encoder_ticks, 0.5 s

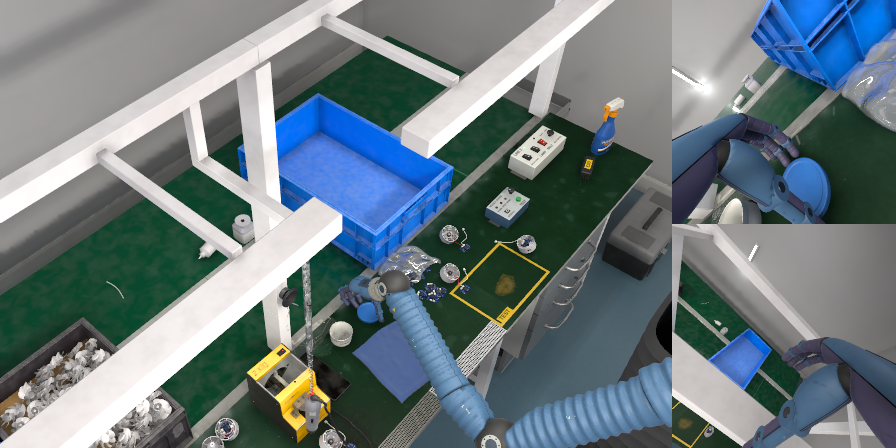R joints 154 -1 -111 26 -59 104 -154, 634 -11 1822, 0 0 -100, 100 0 0, 116, tips 15 -27 139, 23 111 142, 6 111 142, -11 111 137. L joints 41 33 -31 82 29 -65 24, 889 349 769, 7 0 -100, -100 0 -7, 73, tips 15 29 138, 27 -60 144, 6 -57 144, -10 -81 137. Torso joints 380. Camera 85 1394 2543, 45 -51 -73, -75 -66 0
3804,2038,780,2349,1372,3229,298,116,15,-27,139,23,111,142,6,111,142,-11,111,137,2513,2421,1690,2986,2378,1303,2319,73,15,29,138,27,-60,144,6,-57,144,-10,-81,137,380

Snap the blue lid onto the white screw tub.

3804,2038,780,2350,1372,3229,298,116,15,-27,139,23,111,142,6,111,142,-11,111,137,2539,2453,1714,3000,2423,1268,2287,69,15,27,139,27,-59,144,6,-56,143,-10,-81,137,380
